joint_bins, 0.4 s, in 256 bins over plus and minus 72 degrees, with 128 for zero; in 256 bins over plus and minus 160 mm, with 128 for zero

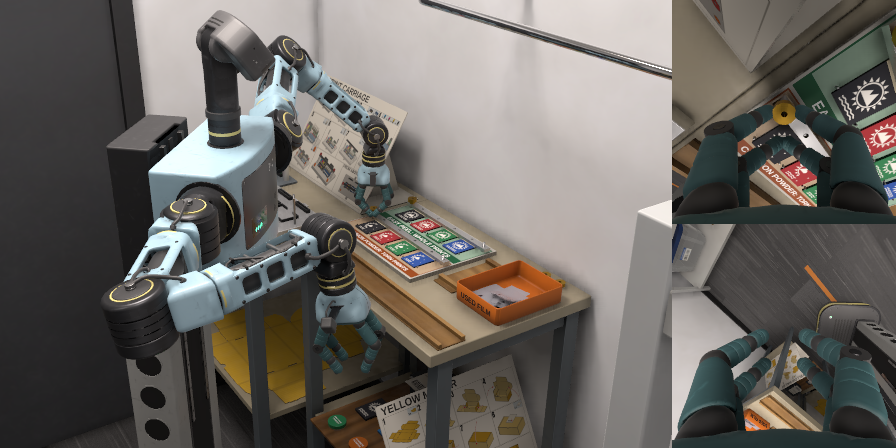R joints 89 88 -78 137 90 -91 -131, 364 -298 191, 17 0 -98, -98 0 -17, 30, tips 19 -23 131, 19 23 131, -19 23 131, -19 -23 131. L joints 35 119 -81 103 -70 47 -13, 212 600 29, 0 0 -100, 99 16 0, 18, tips 19 17 130, 19 -17 131, -19 -7 127, -19 5 127. Torso joints 733. Base. Camera 636 -1456 1018, -22 87 -44, 97 24 -2

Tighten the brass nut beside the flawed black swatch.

128 128 128 128 128 128 128 69 128 128 128 128 128 128 128 128 128 128 128 128 139 125 122 121 126 142 37 8 128 128 128 128 128 128 128 128 128 128 128 128 129 128 128 128
